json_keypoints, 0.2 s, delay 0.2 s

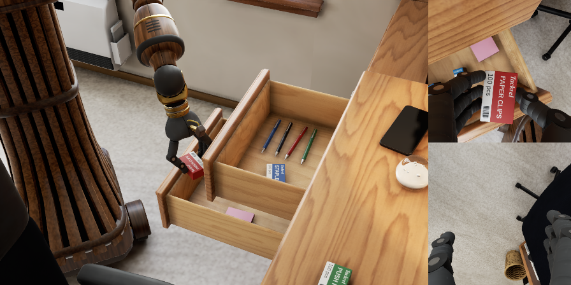R 661 -453 824, 0 0 -100, 0 100 0, 126, tips 0 -75 145, 23 74 147, 0 74 147, -23 74 147. L 285 357 577, 33 8 -94, 27 -96 1, 39, tips 0 28 144, 23 -28 147, 0 -28 146, -23 -29 146. Camera 1294 129 1635, -69 20 -69, 33 94 -6
{"right": {"points": [660.9, -452.5, 944.4, 660.9, -525.6, 824.5, 660.9, -379.5, 824.4], "thumb": [0.0, -75.3, 145.1], "index": [23.0, 73.6, 146.7], "middle": [0.0, 73.6, 146.7], "ring": [-23.0, 73.6, 146.7]}, "left": {"points": [245.8, 347.6, 689.9, 293.1, 329.1, 577.3, 277.1, 385.8, 576.6], "thumb": [0.0, 28.3, 144.3], "index": [23.0, -27.8, 146.5], "middle": [0.0, -28.3, 146.4], "ring": [-23.0, -28.6, 146.4]}}

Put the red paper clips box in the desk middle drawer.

{"right": {"points": [660.9, -452.5, 944.4, 660.8, -525.6, 824.4, 660.9, -379.5, 824.4]}, "left": {"points": [248.0, 348.6, 670.9, 293.4, 339.9, 557.9, 279.2, 381.9, 557.7], "thumb": [0.0, 1.4, 134.1], "index": [23.0, -11.2, 142.4], "middle": [0.0, -12.7, 142.4], "ring": [-23.0, -12.1, 142.4]}}
